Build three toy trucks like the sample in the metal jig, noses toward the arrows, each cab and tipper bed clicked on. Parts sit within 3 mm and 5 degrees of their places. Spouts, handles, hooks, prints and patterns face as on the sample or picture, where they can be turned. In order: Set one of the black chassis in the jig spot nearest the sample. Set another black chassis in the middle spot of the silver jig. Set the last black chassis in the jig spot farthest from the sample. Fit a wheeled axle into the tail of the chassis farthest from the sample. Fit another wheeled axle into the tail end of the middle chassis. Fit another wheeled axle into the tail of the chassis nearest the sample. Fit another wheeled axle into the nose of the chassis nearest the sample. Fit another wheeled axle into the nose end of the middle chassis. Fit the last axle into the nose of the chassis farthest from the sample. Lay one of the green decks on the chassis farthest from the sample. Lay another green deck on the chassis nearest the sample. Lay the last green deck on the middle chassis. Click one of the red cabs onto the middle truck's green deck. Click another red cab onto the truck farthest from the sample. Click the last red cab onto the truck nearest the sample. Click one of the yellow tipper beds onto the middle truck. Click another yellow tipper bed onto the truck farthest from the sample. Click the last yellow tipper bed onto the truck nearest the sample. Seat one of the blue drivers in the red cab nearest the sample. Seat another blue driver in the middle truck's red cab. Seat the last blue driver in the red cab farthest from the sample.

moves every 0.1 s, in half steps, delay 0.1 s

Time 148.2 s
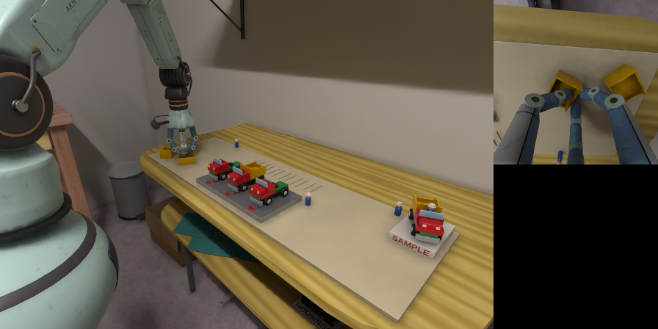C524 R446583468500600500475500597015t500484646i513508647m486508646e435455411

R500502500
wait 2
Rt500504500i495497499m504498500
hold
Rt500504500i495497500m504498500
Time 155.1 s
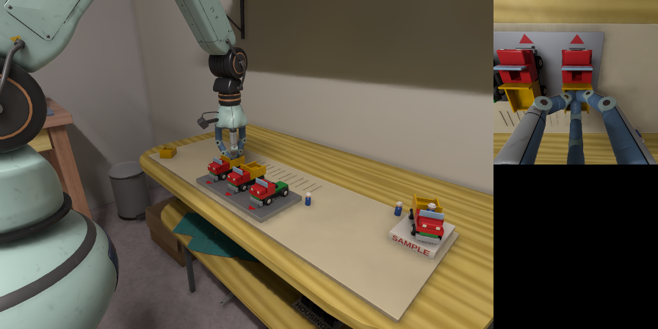C524 R488572433500600500481500598000t500493647i506503647m493505648e453443389

R500520500t500512493i484491489m517490488
R500522500t500517490i479488484m522487484
Ri479488485
Rt500516491
hold
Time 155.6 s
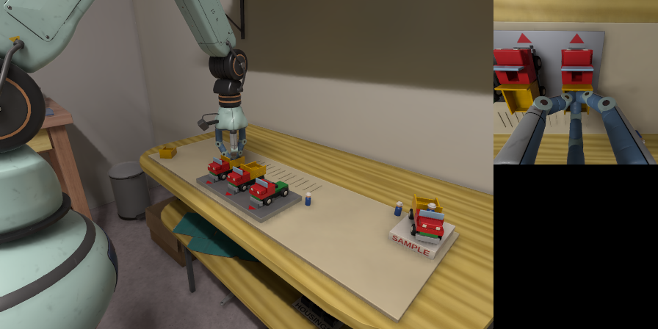C524 R488573433500600500481499598000t500494646i505503646m494504646e454444390

hold
R501504498
R501486498498502499500
R500470500i480488485
R498462499
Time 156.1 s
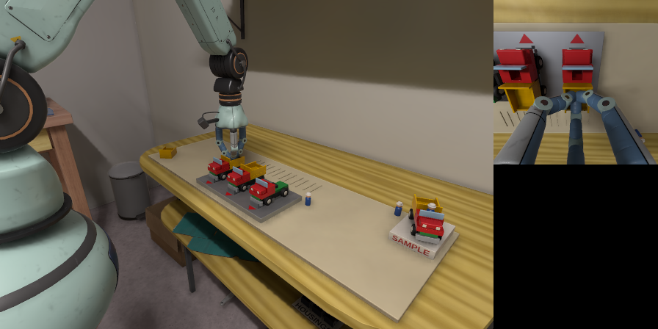C524 R488571433500600500482500598000t500494646i505503647m494504646e453443389

R500476500
hold
hold
hold
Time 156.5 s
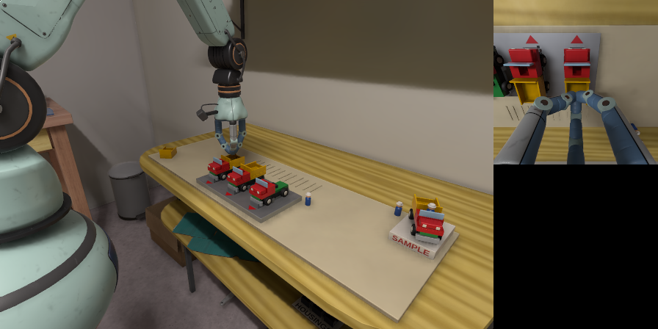C524 R488567433500600500482500598000t500494646i505503647m494504646e451441387

R486484509500498500500m521488485
R468470524500496500500t500510494i486492490m514491490
R438474549500492500500t500498498i499499497m502499497
R412488570500490500500t500490500i508505500m493504500
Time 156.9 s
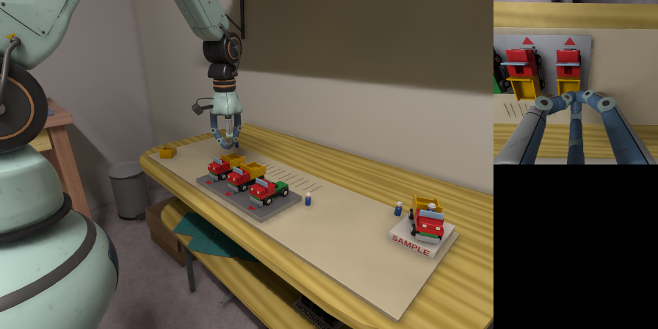C524 R483563437500600500480500598000t500494646i506503647m494504647e449439386

R400496580500488500500t500490500i508506500m492504500
R396500585502488501500
R394504584502486501500
R396508582502486501500i501500500
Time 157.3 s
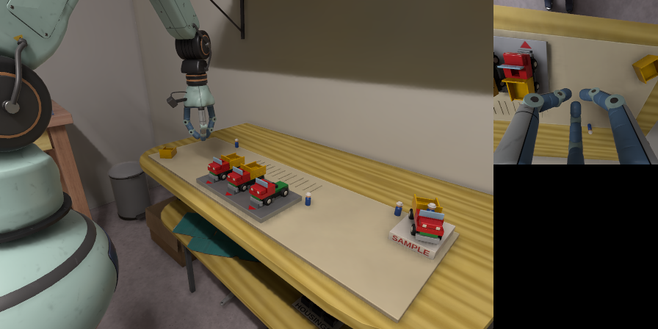C524 R462562455501600500471500596015t500484646i513509646m487507646e440440394

R397518584502488501500t500501500
R402530580502488501500
R419542564500490503500m501500500
R442548547502494501500
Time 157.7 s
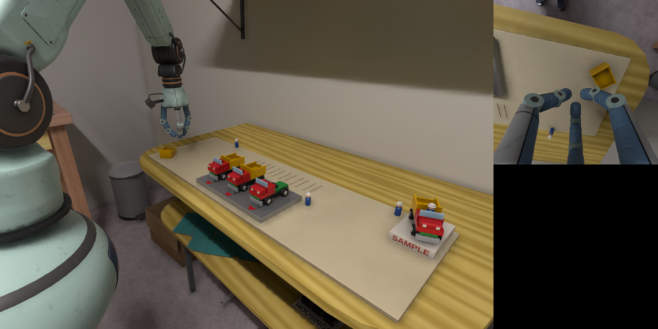C524 R440567472501600500462500592016t500484646i514509646m486508646e431447405

R470540525502496501500
R491526509
hold
R501504498
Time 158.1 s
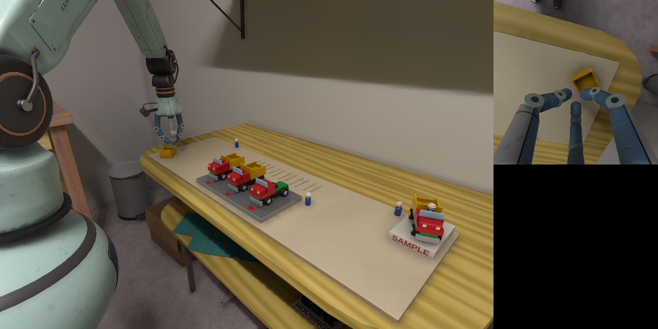C524 R435574477500600500460500592015t500484646i514508646m487508646e428454412

hold
hold
R500512500
R499526502500502500500
R499534502
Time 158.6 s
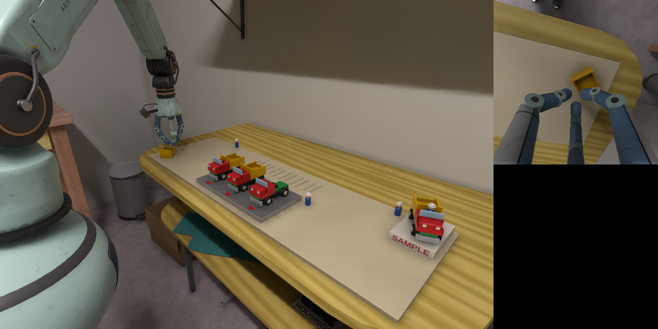C524 R434575477500600500460500592015t500484646i514508646m487508646e428455413

R500532500
R500526500
R500516500
hold
